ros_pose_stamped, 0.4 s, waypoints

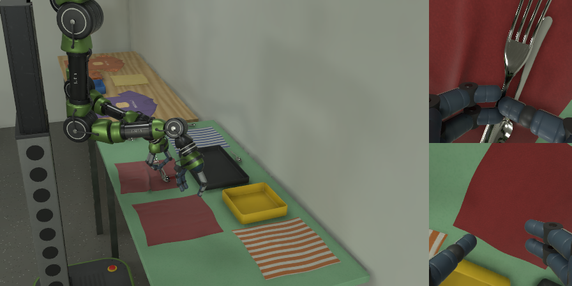R 399 -418 153, 0 0 -100, -57 82 0, 53, tips 0 -35 145, 12 35 146, -12 35 146. L 376 -13 31, 0 -1 -100, 98 18 0, 0, tips 0 7 129, 12 -8 131, -12 -4 129. Base. Camera -42 -1776 1014, 32 84 -43, 94 -35 3
right_pose: {position: {x: 0.3987, y: -0.4181, z: 0.1532}, orientation: {x: 0.301, y: -0.954, z: 0.001, w: 0.002}}
right_gripper: {position: 0.0528}
right_thumb: {thumb_x: 0.0000, thumb_y: -0.0352, thumb_z: 0.1455}
right_index: {index_x: 0.0115, index_y: 0.0347, index_z: 0.1464}
right_middle: {middle_x: -0.0115, middle_y: 0.0347, middle_z: 0.1464}
left_pose: {position: {x: 0.3764, y: -0.0126, z: 0.0313}, orientation: {x: 0.642, y: 0.767, z: -0.003, w: 0.000}}
left_gripper: {position: 0.0000}
left_thumb: {thumb_x: 0.0000, thumb_y: 0.0067, thumb_z: 0.1288}
left_index: {index_x: 0.0115, index_y: -0.0078, index_z: 0.1308}
left_middle: {middle_x: -0.0115, middle_y: -0.0038, middle_z: 0.1288}
base: {forward: 0.0000, left: 0.0000, turn_left: 0.000}

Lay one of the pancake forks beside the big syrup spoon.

right_gripper: {position: 0.0526}
right_thumb: {thumb_x: 0.0000, thumb_y: -0.0351, thumb_z: 0.1455}
right_index: {index_x: 0.0115, index_y: 0.0340, index_z: 0.1462}
right_middle: {middle_x: -0.0115, middle_y: 0.0341, middle_z: 0.1462}
left_pose: {position: {x: 0.3771, y: -0.0131, z: 0.0244}, orientation: {x: 0.642, y: 0.767, z: 0.001, w: -0.002}}
left_thumb: {thumb_x: 0.0000, thumb_y: 0.0029, thumb_z: 0.1264}
left_index: {index_x: 0.0115, index_y: -0.0028, index_z: 0.1281}
left_middle: {middle_x: -0.0115, middle_y: -0.0033, middle_z: 0.1285}
base: {forward: 0.0000, left: -0.0001, turn_left: 0.000}
